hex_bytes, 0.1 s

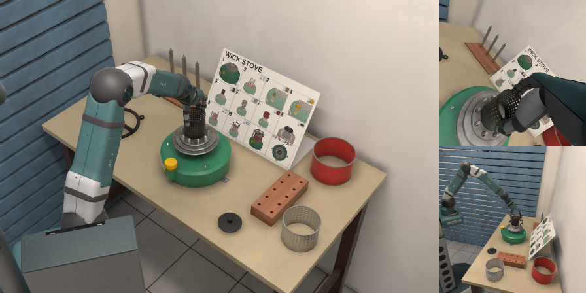R -87 1202 1373, 0 100 0, 44 0 90, 69, tips 15 3 124, 21 87 125, 4 88 126. Base. Camera 1427, 0 70 71, 100 0 0

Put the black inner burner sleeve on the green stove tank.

7FF8028288008008006D77FF7F2800800800800800800800800800800
